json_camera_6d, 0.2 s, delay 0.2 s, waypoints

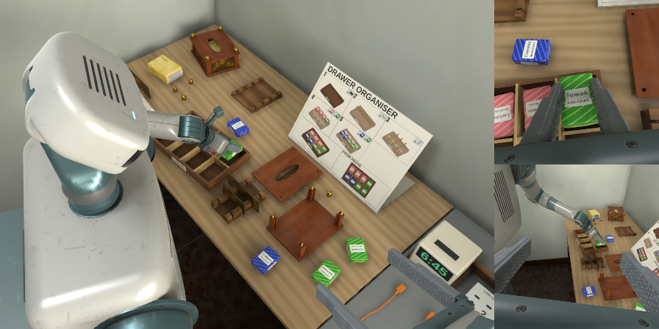R 170 166 669, -50 -41 77, 87 -28 41, 128. L -52 -65 1499, 43 14 89, 72 54 -43, 40. Base. Camera 1205, 0 -63 -78
{"right": {"position": [0.170, 0.166, 0.669], "rotation": [-0.049, -0.866, -0.497, 0.867, -0.284, 0.409], "gripper": 0.128}, "left": {"position": [-0.052, -0.065, 1.499], "rotation": [0.542, -0.829, -0.135, 0.721, 0.542, -0.432], "gripper": 0.040}, "base": [0.000, 0.000, 0.000]}

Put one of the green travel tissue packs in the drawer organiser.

{"right": {"position": [0.170, 0.166, 0.668], "rotation": [-0.049, -0.866, -0.498, 0.867, -0.284, 0.409], "gripper": 0.128}, "left": {"position": [-0.050, -0.064, 1.501], "rotation": [0.568, -0.818, -0.087, 0.715, 0.543, -0.440], "gripper": 0.039}, "base": [0.000, 0.000, -0.001]}
